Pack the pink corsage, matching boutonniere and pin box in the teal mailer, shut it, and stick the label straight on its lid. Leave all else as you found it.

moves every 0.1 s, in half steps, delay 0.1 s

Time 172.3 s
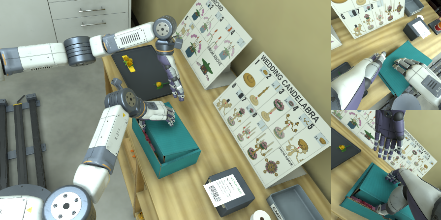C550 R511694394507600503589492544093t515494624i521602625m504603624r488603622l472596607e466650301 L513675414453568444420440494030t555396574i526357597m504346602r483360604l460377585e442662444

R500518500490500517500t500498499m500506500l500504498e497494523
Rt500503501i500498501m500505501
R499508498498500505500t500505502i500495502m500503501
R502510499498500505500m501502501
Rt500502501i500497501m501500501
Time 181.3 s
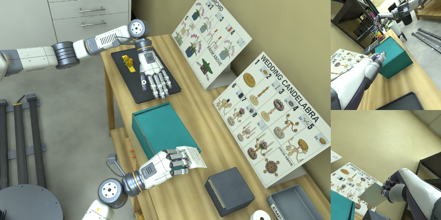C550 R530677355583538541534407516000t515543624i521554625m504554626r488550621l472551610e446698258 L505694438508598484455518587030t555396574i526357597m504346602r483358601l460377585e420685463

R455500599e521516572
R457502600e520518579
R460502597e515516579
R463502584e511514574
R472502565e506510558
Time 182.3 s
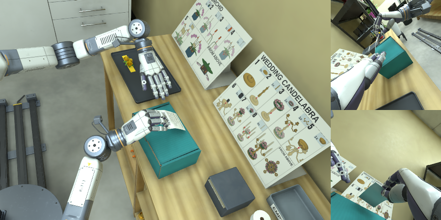C550 R516677386583538541534407517000t515543624i520554625m504553626r488550621l472551610e450703283 L505694438508598484455518587030t555396574i526357597m504346602r483358601l460377585e420685463

R490536498
R488548497500502500500
R489546494e482522493
R486540493e484516489
R488534492
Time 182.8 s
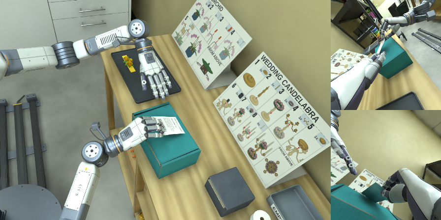C550 R513687385583537541534407516000t515543624i520554625m504553626r488550621l472551610e446709281 L505694438508598484455518587030t555396574i526357597m504346602r483358601l460377585e420685463

R486530493
R487526495
R492516497
hold
hold
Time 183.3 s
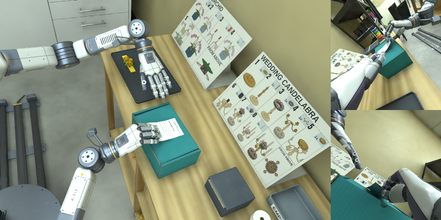C550 R511693383583537541534407516000t515543624i520554625m504553626r488550621l472551610e443711279 L505694438508598484455518587030t555396574i526357597m504346602r483358601l460377585e420685463

hold
L507506482
L515512460
L526518431
L534522415e527510466
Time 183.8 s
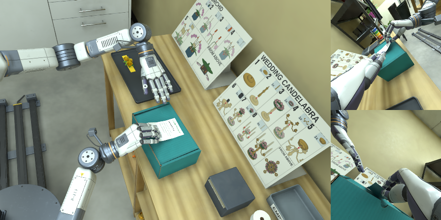C550 R511693383583538541534407516000t515543624i520554625m504553626r488550621l472551610e443711279 L507696430508598484455518587030t555396574i526357597m504346602r483358601l460377585e422687460

L538526404
L536526409
L530524425
L521524445
L510528474
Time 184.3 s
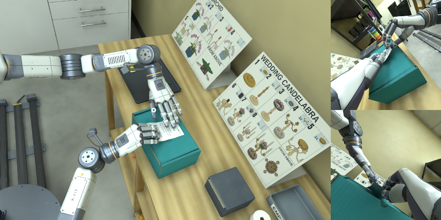C550 R511693383583538541534407516000t515543624i520554625m504553626r488550621l472551610e443711280 L515702411508598485455517587030t555396574i526357597m504346602r483358601l460377585e429689451

L501536493
L499536503
L497534503
L499530503i500501502r499499499
Li501502503r500504503
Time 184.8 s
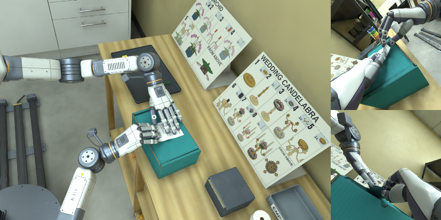C550 R511693383583538540534407516000t515543624i520554625m504553626r488550621l472551610e443711280 L516708409510598482455521587033t555396574i526354593m504344598r483354596l460377585e428692449

Lr499504503
Rm500494496 L498518501i500505506m500504505r499502501
Li500506507m500505506
Lr499504504
Lm500506507r499505505
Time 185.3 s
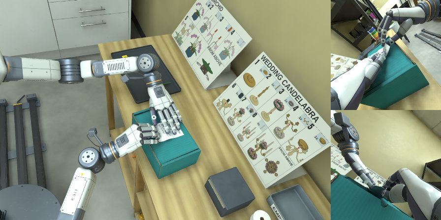C550 R511693383583538540534407516000t515543624i520554625m503553625r488550621l472551610e443711280 L516709409511598481455522587033t555396574i527353593m504343597r483353594l460377585e427693449

Li501507508m500507508r499505506
Li501507508m500508509r499506507
Li501508509
Rt501510497i500494498m501495498 Lm500508509r499505506
R500494500t500503499i500498499m500498499 Li501508509m500509509r499503504
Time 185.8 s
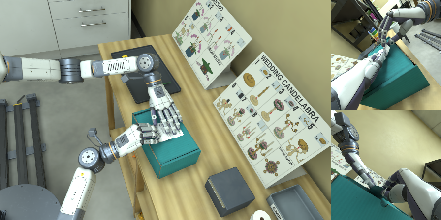C550 R511693383583538541534407516000t515543624i520554625m503553625r488550621l472551610e443711280 L516708408511597481455522587032t555396574i527355595m504345599r482355596l460377585e427693449

R500490500t500499500i500501500m500501500r500501500l500501500 Li501508509m500509510
R503490501t500497500i500504500m500504500r500503500l500504500 Li501508509m500509510r499503504
R503490501t500502499i500501500m500501500r500501500l500501500 Li500508509
R503492501t500501499i500503500m500503500r500503500l500502500 Li500508508m500510510
R503492501t500497499i500505500m500505500r500507500l500506500 Lm500510510
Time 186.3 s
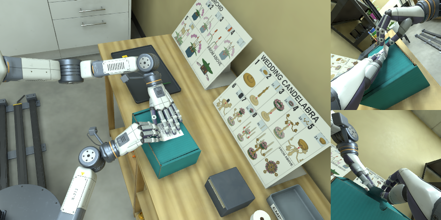C550 R511691384583538541534407516004t515537625i521556625m503556625r488552621l472553610e443711280 L516708408511597480455523587031t555396574i527356596m504345600r482355597l460377585e427693449

R503492501t500489498i500510500m500511500r500514501l500516500 Lm500510510
R503492501t500495498i500504500m500504500r500507501l500509500 Lm500510510r500503503
R500492500t500490497i500509500m500509500r500510500l500510500
R497494499t500493498m501506500r499507500l501507500 Lm500510511
R494496496
